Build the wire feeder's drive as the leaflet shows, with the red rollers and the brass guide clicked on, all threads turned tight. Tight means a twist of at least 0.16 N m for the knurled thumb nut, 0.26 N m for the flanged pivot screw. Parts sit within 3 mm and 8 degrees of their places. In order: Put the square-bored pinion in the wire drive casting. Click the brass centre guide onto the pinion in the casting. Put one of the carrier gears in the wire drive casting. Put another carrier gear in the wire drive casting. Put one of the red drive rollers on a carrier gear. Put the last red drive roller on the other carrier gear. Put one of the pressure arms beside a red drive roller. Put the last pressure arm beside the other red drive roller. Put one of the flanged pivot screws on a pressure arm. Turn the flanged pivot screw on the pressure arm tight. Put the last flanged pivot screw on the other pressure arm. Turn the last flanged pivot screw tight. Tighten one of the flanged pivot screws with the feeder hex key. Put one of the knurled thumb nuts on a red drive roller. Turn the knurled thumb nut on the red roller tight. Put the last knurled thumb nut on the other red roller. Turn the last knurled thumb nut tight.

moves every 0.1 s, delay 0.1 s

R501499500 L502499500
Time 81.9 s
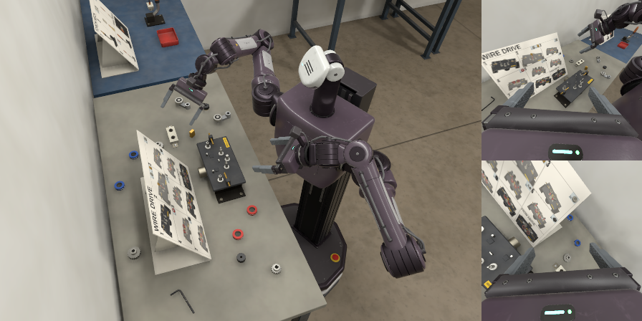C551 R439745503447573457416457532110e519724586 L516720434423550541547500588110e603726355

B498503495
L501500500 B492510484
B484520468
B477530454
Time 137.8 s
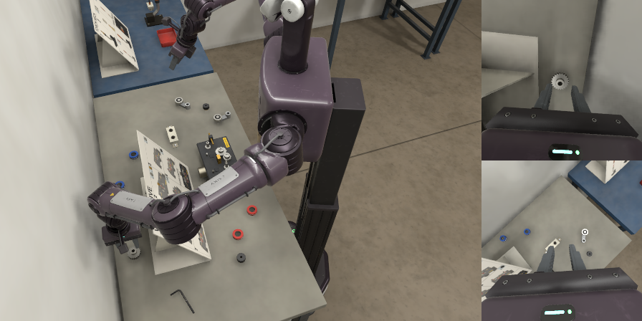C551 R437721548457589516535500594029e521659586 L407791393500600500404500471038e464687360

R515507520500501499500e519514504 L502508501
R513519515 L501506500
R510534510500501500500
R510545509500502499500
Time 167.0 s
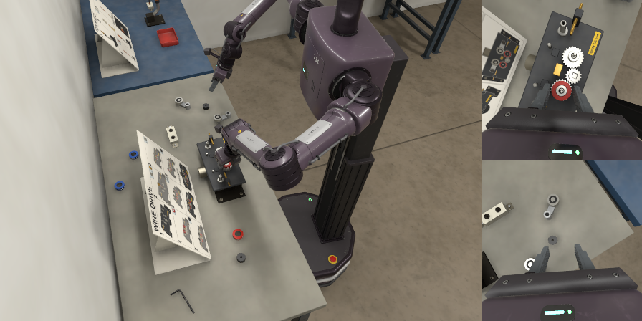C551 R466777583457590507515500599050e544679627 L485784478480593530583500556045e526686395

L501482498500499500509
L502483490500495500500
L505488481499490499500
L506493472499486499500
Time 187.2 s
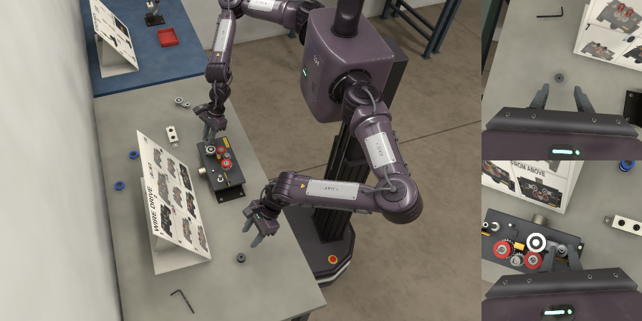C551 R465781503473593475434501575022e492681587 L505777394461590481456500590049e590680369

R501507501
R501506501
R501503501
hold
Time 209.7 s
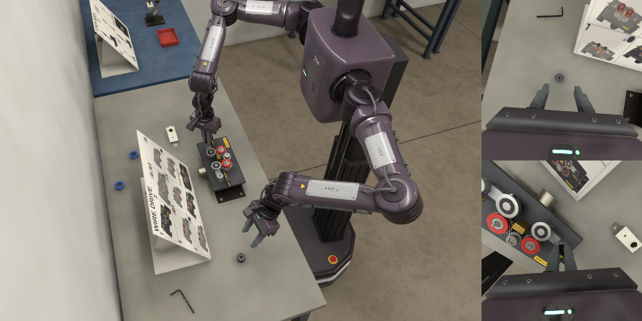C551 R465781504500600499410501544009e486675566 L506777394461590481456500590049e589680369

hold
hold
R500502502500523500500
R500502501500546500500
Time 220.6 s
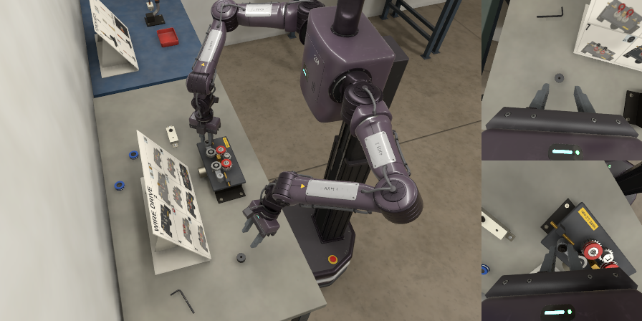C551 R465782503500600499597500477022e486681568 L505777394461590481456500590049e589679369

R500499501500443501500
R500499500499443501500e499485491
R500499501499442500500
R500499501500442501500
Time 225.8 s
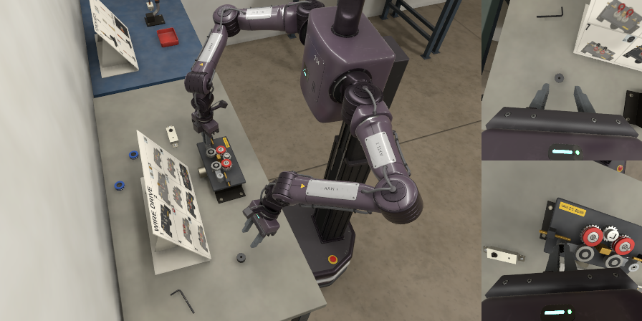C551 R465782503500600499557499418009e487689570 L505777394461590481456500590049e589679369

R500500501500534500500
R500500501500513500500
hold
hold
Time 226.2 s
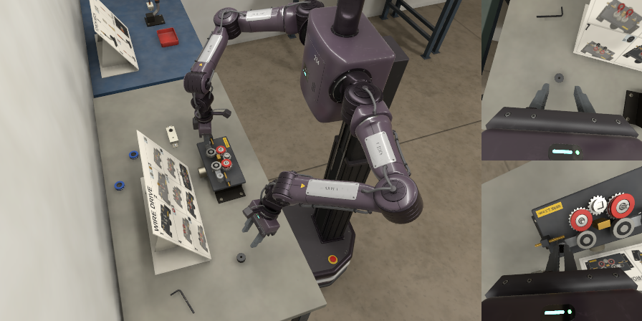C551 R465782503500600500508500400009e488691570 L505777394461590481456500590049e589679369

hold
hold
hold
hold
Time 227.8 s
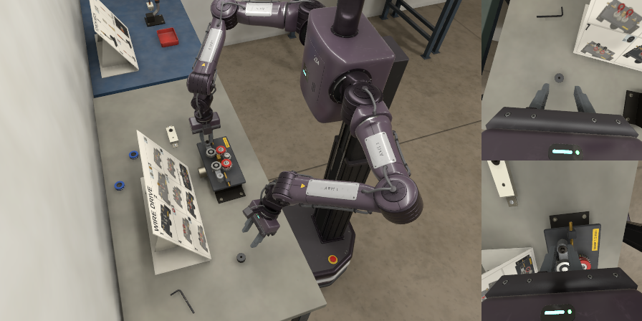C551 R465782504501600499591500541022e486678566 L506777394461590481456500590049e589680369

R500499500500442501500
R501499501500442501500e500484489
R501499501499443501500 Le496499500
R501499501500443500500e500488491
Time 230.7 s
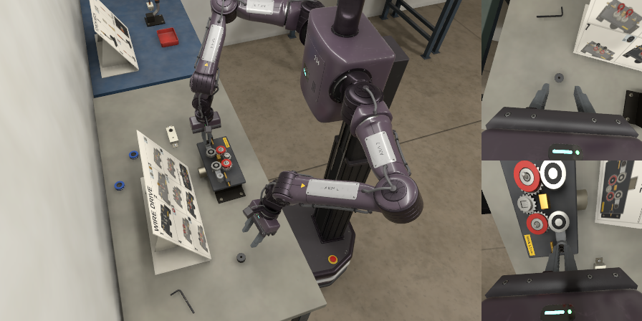C551 R465782504500600500402500480009e485670563 L506777394461590481456500590049e589679369

R499501499499558500500
R498501499499558501500e500514505
R498501499499559501500
R497501499499559501500
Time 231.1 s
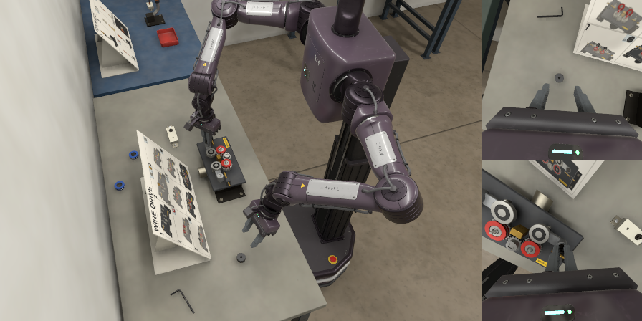C551 R465782504501600500422501563009e486677566 L506777394461590481456500590049e589679369

R497501499499558501500
R497501500499559501500
R497501500500559500500e502512503
R497501500500559500500
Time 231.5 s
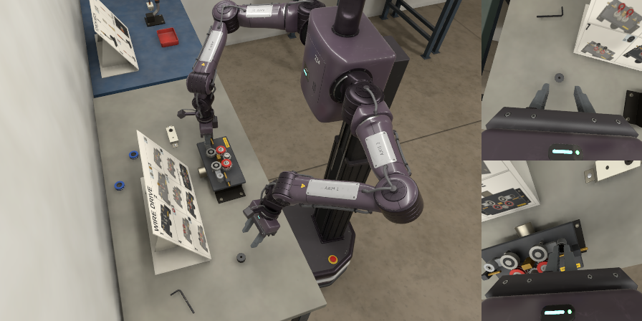C551 R466782503501600499500501600009e486684568 L506777394461590481456500590049e589679369

R497501501500559501500
R497501501500558501500e501505501
R497501501500559501500e500501499
R497501502500559501500e500501499
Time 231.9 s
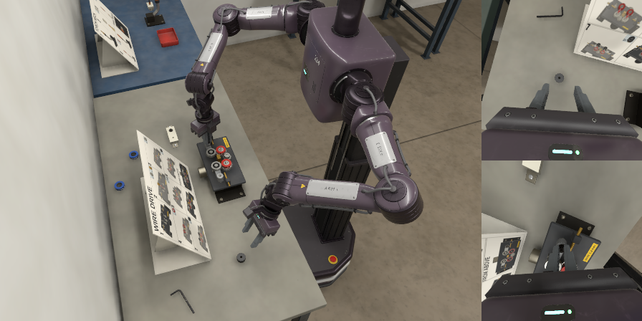C551 R465782503501600499577500564009e487688569 L506777394461590481456500590049e589679369

R497501502500558500500e500501499
R498501502500559500500e500501499
R498501502500559500500e500502499
R498501502500559500500e499499497
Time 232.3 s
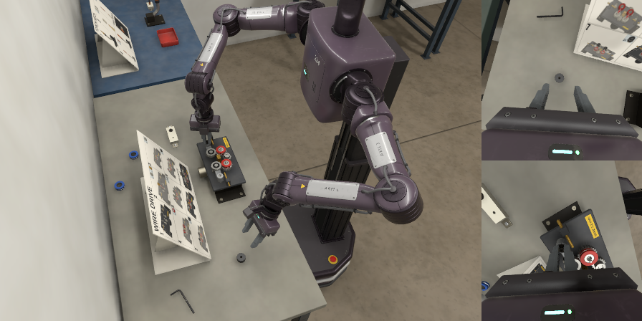C551 R465782503501600499598499480009e487688569 L506777394461590481456500590049e589679369

R499501502500559500500e499499497
R499501502500558500500
R499501502500558500500e500503498
R500501502500555500513
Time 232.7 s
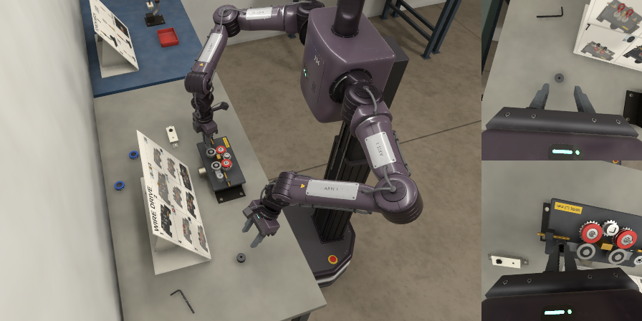C551 R465782503500600499547499412009e487689570 L505777394461590481456500590049e589679369

R500501501500534500500
R500501501500512500500
hold
hold
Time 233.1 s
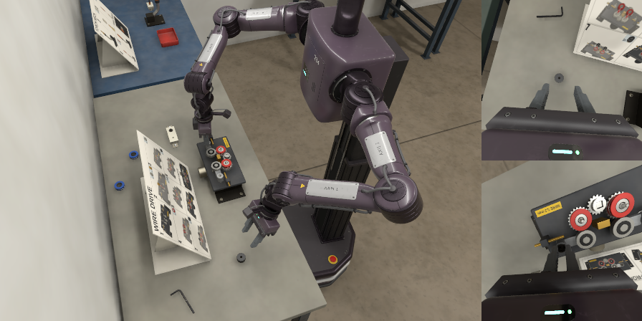C551 R465782503500600499507499400020e487690570 L505777394461590481456500590049e589679369

hold
hold
hold
hold
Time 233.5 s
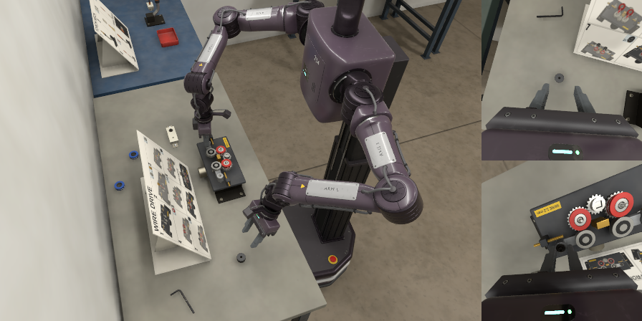C551 R465782503500600499507499400022e487690570 L506777394461590481456500590049e589679369

hold
R501501502500477500500e498494496
R501501503500453500500
R500501503500445501500
R500499501500444501500e497488493
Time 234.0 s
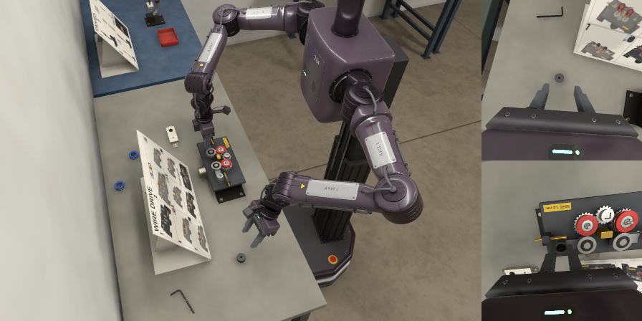C551 R465782503501600499541499409022e487687569 L506777394461590481456500590049e589679369

R501498501500444501500
R502499502500444501500e497486493
R501499502500445500500
R500499501500445500500
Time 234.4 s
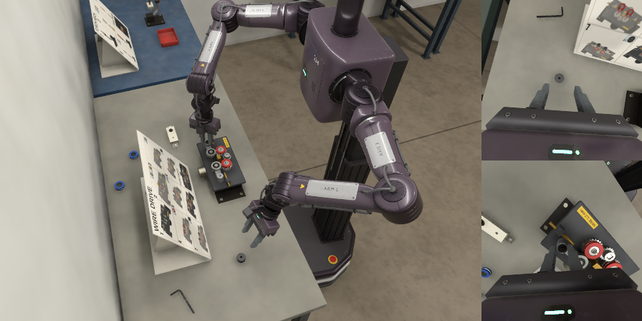C551 R465782503500600499596500472022e486682568 L506777394461590481456500590049e589679369

R500499501500444501500e498485491
R500499501500444501500
R500499502500444501500
R500499501499445500500
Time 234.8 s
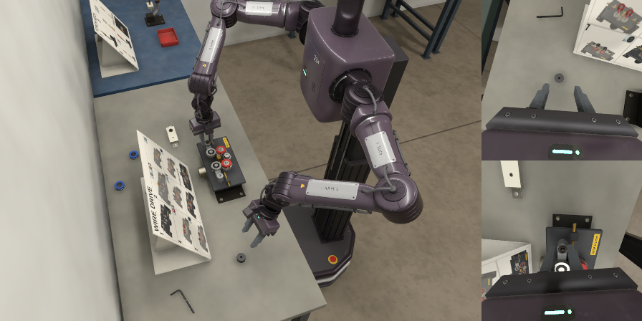C551 R465782503500600500584500554022e485675565 L505777394461590481456500590049e589679369

R500499501500445500500e500483489
R501500501500444501500
R502499501500444501500e500492493
R502499501500445500500e499498496
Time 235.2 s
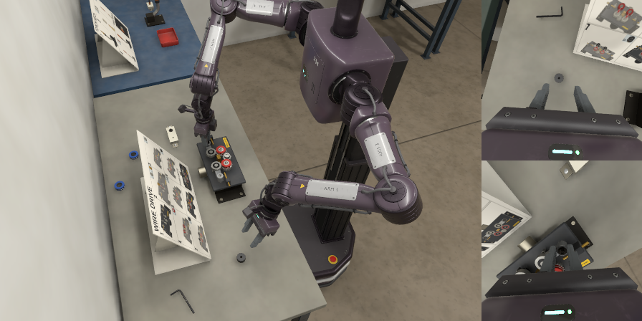C551 R464782503500600500514500599022e485669561 L505777394461590481456500590049e590680369

R501500502500445500500e500499498
R501501502499444500500e500503500
R501499501499444500500e500500499
R500499500500445501500e500498497
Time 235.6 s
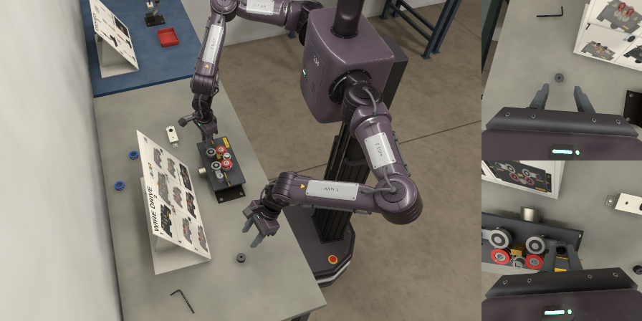C551 R465782503500600499434501575022e485668561 L506777394461590481456500590049e589680369

R501500501500445501500e499504498
R501499502500448500478 Le497499501
R500499502500468500500
hold
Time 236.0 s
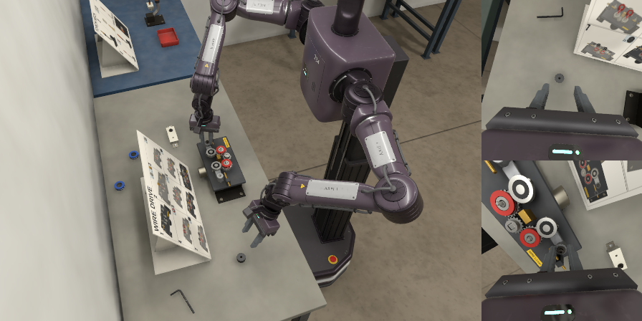C551 R465782503500600499400500502022e485667560 L505777394461590481456500590049e589679369

R500499501
hold
hold
hold
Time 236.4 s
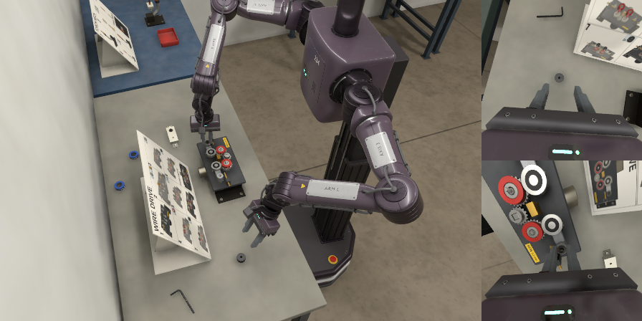C551 R465782503501600500400501493018e485667559 L506777394461590481456500590049e589680369

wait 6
R498499501500523501500
R498499501500547501500
R498499501499555501500
R498499501499556501500
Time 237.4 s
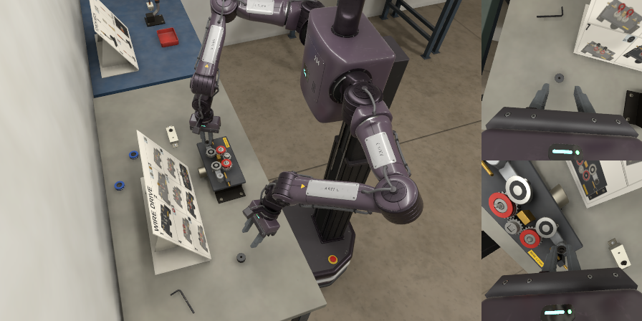C551 R465782503501600500404501527017e485670561 L505777394461590481456500590049e589680369

R498499501500556500500
R499499501500556500500
R499500501500556501500
R499500501500556501500e501514504
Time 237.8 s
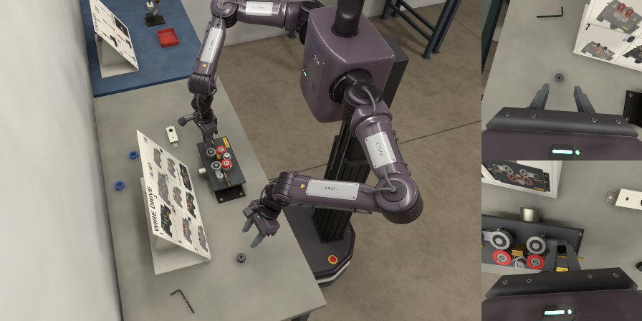C551 R465782503501600499456501590017e485677566 L506777394461590481456500590049e589680369

R499500501500556500500
R499500500500556500500
R499500500500556500500
R499500500500556501500e502511503
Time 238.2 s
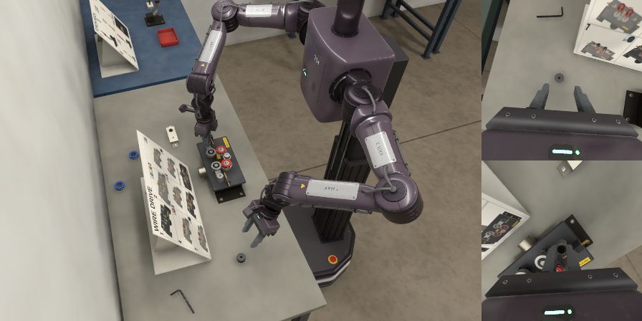C551 R465782504501600500537500593017e486683568 L506777394461590481456500590049e589679369

R499500500500557501500
R499500500500556500500
R498500500499556500500e501504501
R498500500499556501500e500500500
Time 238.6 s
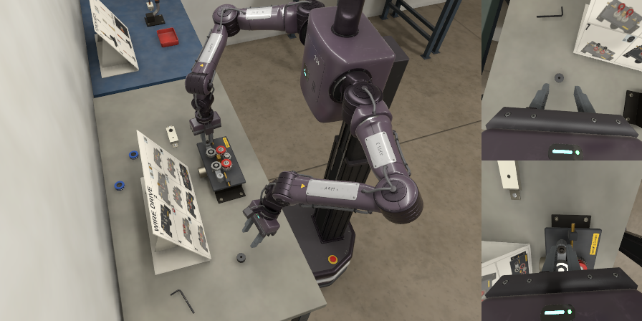C551 R465782504501600500594499533017e487688569 L506777394461590481456500590049e589680369

R498500500500556501500e500501499
R498500500500556500500e500500499
R498500500499556500500e500499500
R498500500499556501500e500500500
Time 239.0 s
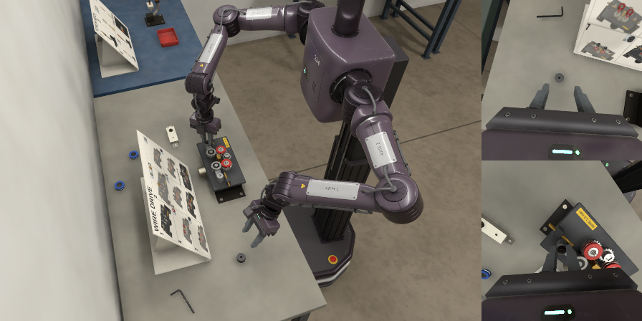C551 R465782504501600500588499452017e487688569 L506777394461590481456500590049e589680369

R498500500500556501500
R498500500500553501500
R498500500499533501500
R498500500499512501500
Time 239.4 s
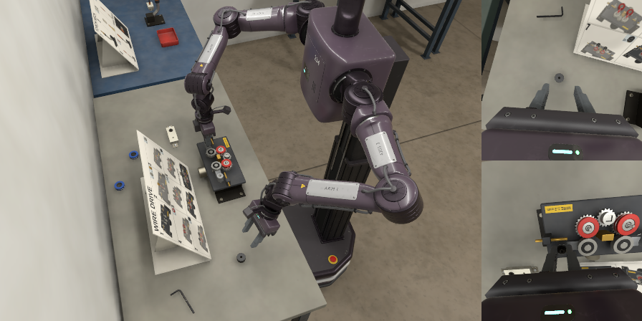C551 R465782503501600500525500403017e488691569 L506777394461590481456500590049e589680369

hold
hold
R498500501500501501510
R498500501499501501505
hold
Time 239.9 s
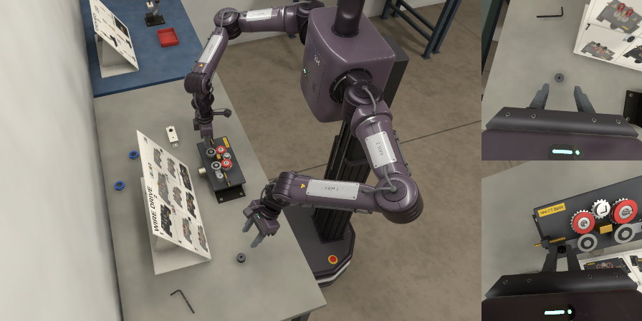C551 R465782503501600500515500401017e488691570 L506777394461590481456500590049e589680369

hold
R501499501500500500500
R502499501
R502498501
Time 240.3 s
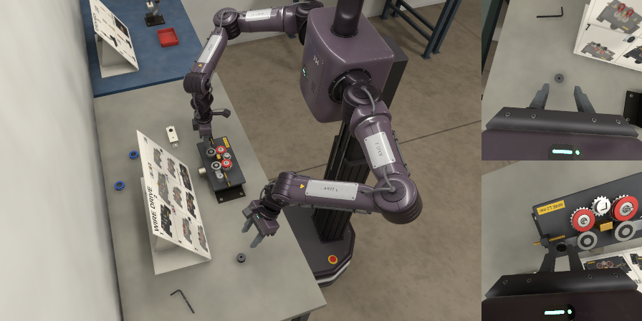C551 R464783503500600499515499401024e488691570 L505777394461590481456500590049e589680369

R502494501e498494497
R501490501
R500490501
R500491502e498492498
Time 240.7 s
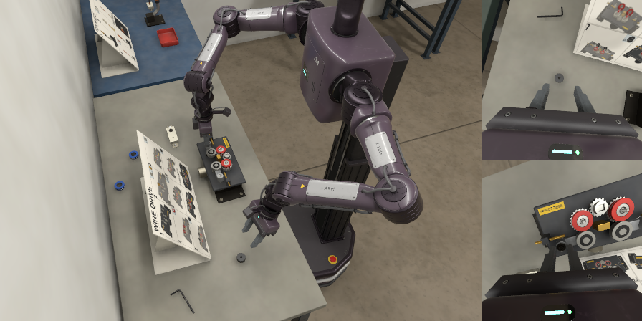C551 R465780503500600499515499401022e487689570 L506777394461590481456500590049e590680369

R501494502
hold
hold
hold
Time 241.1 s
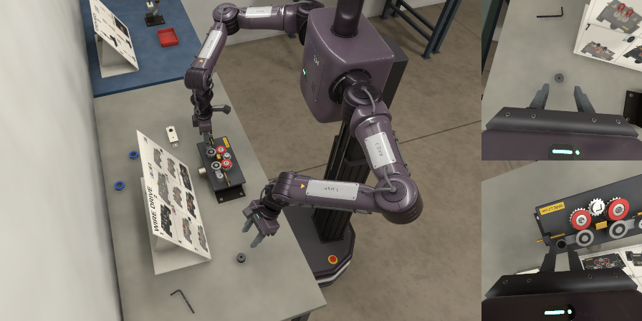C551 R465778503500600499515499401022e487687571 L505777394461590481456500590049e590680369

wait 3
R496498505500496500504
R490496510500492500500e499488501
R483493515500488500500e498482500
R479492518500483500500e499483502
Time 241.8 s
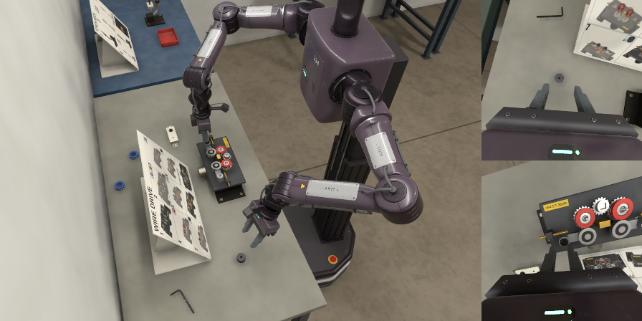C551 R462777505500600499520499402022e487685571 L505777394461590481456500590049e590680369

R476495521500481500500e499484501
R474497523500480500500e499486500
R473497523500480501500e500490500
R474499523500480501500e500494499
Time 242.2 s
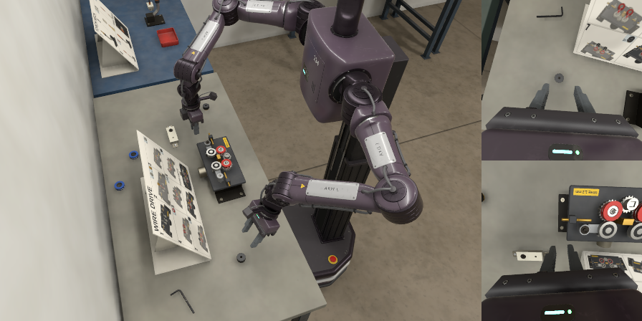C551 R451775514501600500547499412022e487677573 L505777394461590481456500590049e590680369

R474502522500480500500e498497495
R475506522500480500500
R475513521500479501500
R476521521500479501500
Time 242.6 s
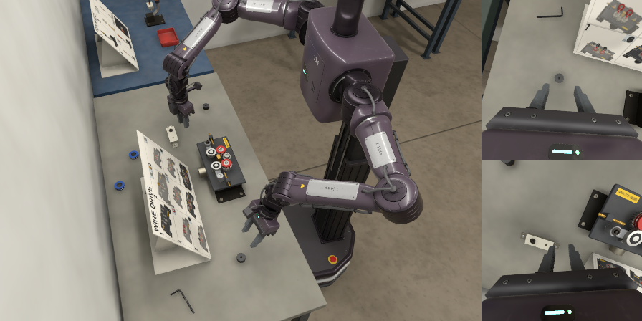C551 R439776523501600500572499430026e487676572 L505777394461590481456500590049e590680369

R477524520500480500500
R478525521500480500500
R479523519500481501500
R481521516500484501500
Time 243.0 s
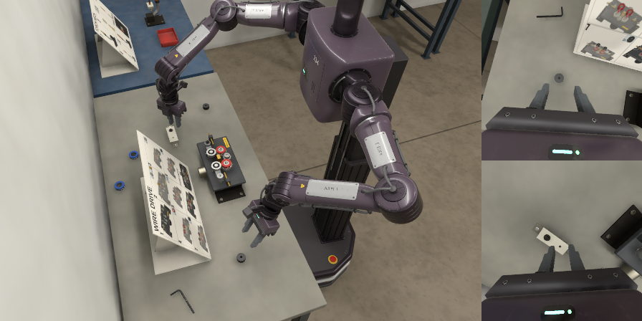C551 R428787532501600500590499456026e486681565 L505777394461590481456500590049e590680369

R488517511500489501500e500523479
R495513506500494501500e501520485
R500507503
hold
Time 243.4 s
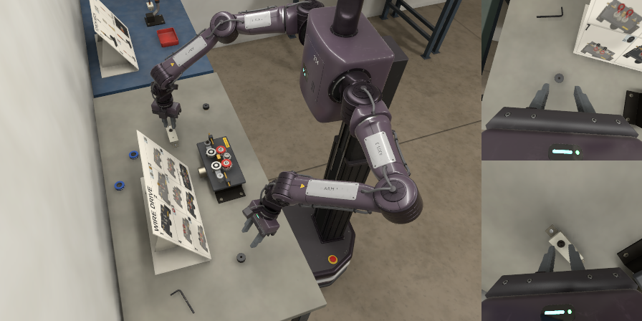C551 R422795537500600500596500473026e486689558 L505777394461590481456500590049e590679369

hold
R502498501500500500500
hold
hold
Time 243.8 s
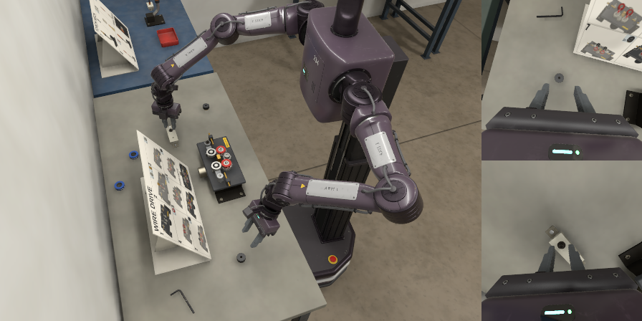C551 R422795537500600500596500473026e486690558 L506777394461590481456500590049e590680369

hold
hold
hold
hold
hold
R503500501
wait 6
R502503502
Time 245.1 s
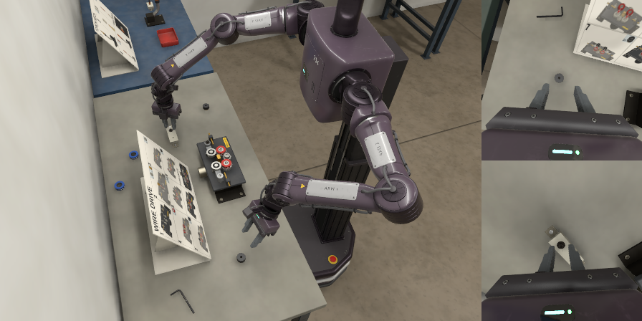C551 R422795537500600500596500473026e486690558 L505777394461590481456500590049e590680369

R502508502
R501510502
R501508501
hold
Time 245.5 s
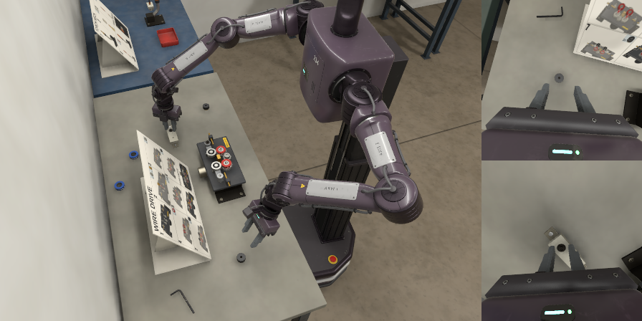C551 R422799537500600500596500473026e486692556 L505777394461590481456500590049e590680369

R503501501500500500474
hold
R502499502
hold
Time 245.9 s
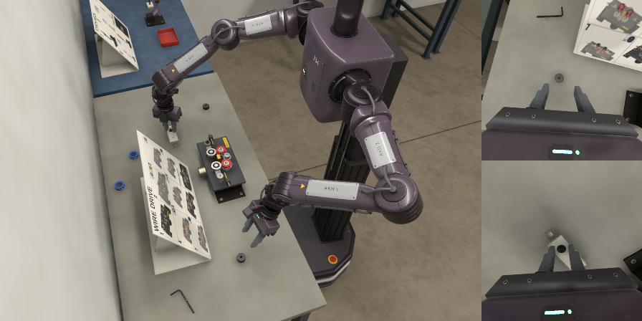C551 R422800537500600500596500473026e486693555 L505777394461590481456500590049e590680369

hold
hold
hold
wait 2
R503495501
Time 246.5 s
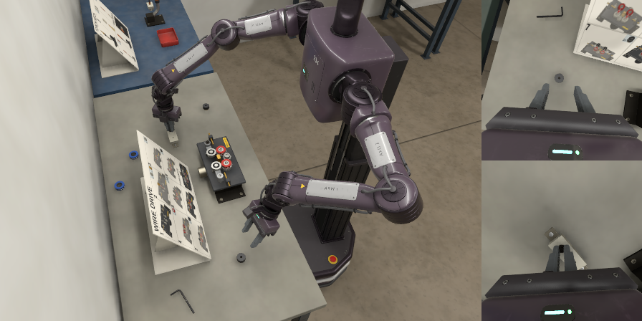C551 R422800537500600500596500473009e486694555 L505777394461590481456500590049e590680369

R503490501
R504488500500498500500
R506488497500495500500
R511487489500489500500
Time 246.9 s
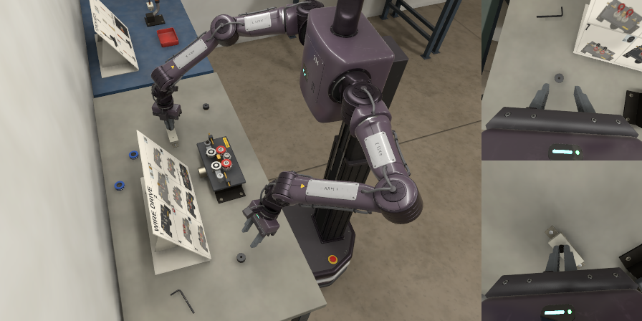C551 R422796537500600500597500476009e486691558 L505777394461590481456500590049e590680369

R517485481500481500500
R522483475500475500500
R525481472500472500500
R526480471500471499500
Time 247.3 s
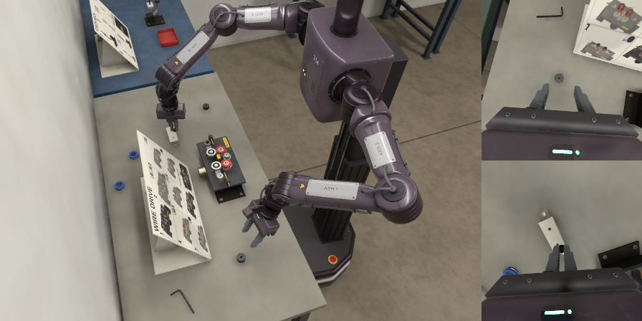C551 R430789527500600500600500507009e485683562 L505777394461590481456500590049e590680369

R525479471500471499500e498486495
R525479470499471500500
R524480470499471500500
R525481470500471499500
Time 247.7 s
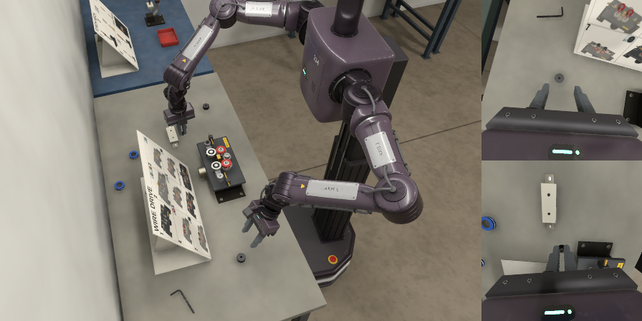C551 R440780513500600500587500550009e485675562 L505777394461590481456500590049e590679369

R525482471500471499500
R525488470500470500500
R525494469499470500500
R526498469499471500500e501493477
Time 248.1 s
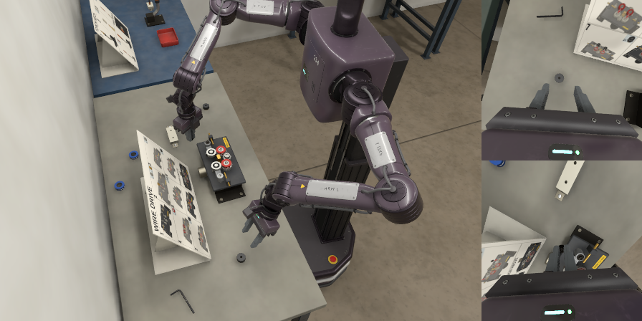C551 R451774499500600500555500583009e485668556 L506777394461590481456500590049e590679369

R526499470500471500500e502493474
R525499470500471500500e503494472
R526499469499471500500e504495472
R526500469499471500500
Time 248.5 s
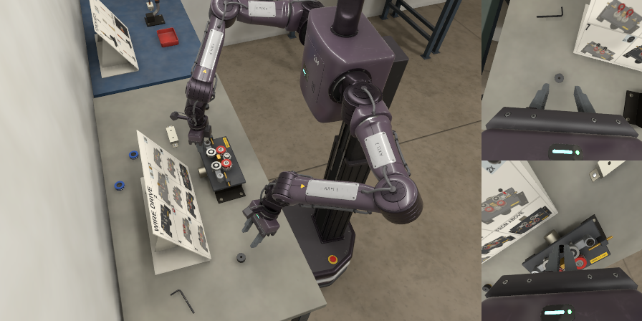C551 R462774485500600500513500599009e486665546 L505777394461590481456500590049e589679369

R526500470500471500500
R525499470499471500500
R525499470499472500500
R523501473500475500500
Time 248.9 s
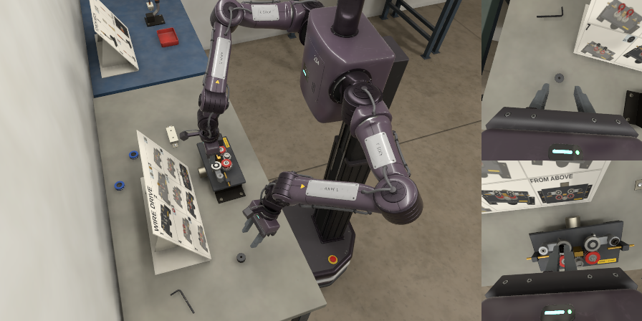C551 R473774471500600500468501595009e488663534 L505777394461590481456500590049e589679369

R519503478500478500500
R512507487499486500500e503513487
R506510495499495500500
R501507501
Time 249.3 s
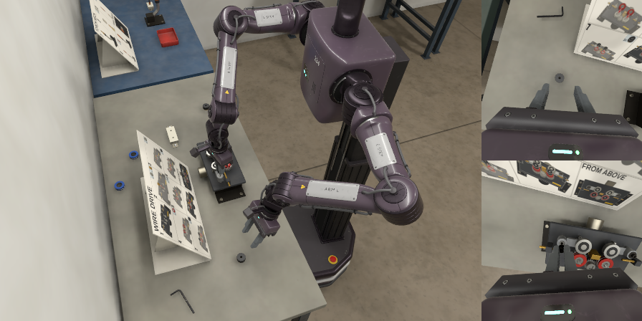C551 R480777462501600500444501583009e491664525 L506777394461590481456500590049e589680369

R500502502
hold
hold
hold
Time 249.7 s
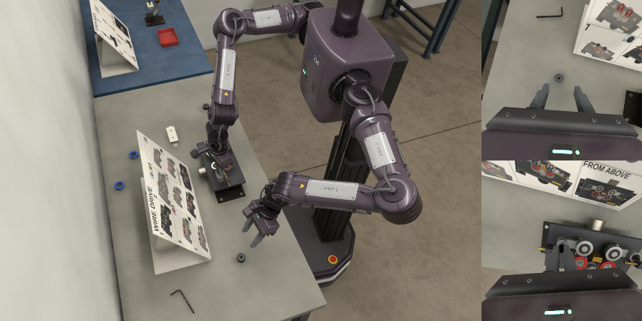C551 R480778462501600499444501583009e491666524 L505777394461590481456500590049e589680369

R501499501500499500500
hold
hold
hold
hold
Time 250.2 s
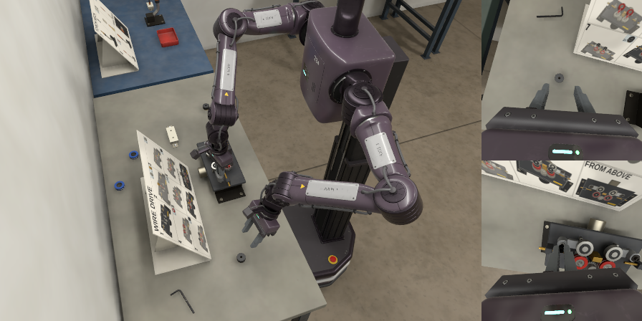C551 R480778462501600499443501582009e491666524 L505777394461590481456500590049e589680369

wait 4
R500501502500500501500
R499502502e500507498
R500503501e499511499
R501503502e499509500
